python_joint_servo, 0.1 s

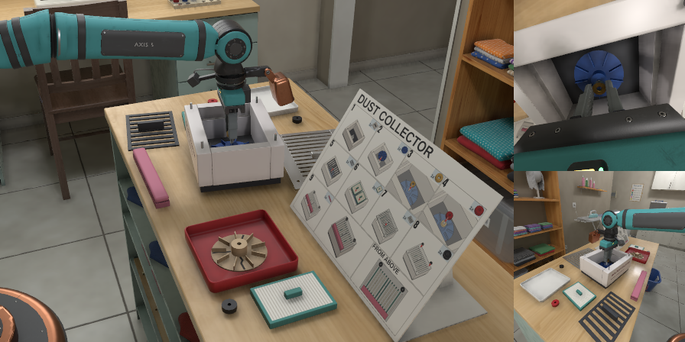R joints 26 12 86 0 82 7, 707 -315 91, 0 0 -100, 54 84 0, 23. Camera -144 -1240 775, 60 59 -54, 70 -71 1
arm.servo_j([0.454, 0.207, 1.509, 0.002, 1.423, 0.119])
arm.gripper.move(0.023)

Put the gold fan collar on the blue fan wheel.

arm.servo_j([0.454, 0.208, 1.521, 0.002, 1.410, 0.119])
arm.gripper.move(0.000)
